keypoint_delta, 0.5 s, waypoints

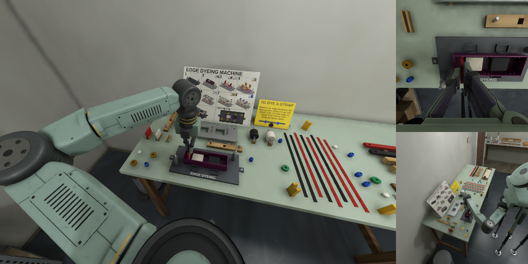R -36 450 373, 0 100 0, 98 0 -20, 5. Base. Camera 551, 0 70 72, 100 0 0

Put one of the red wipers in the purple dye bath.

R500525500505500499495500501 B500500500
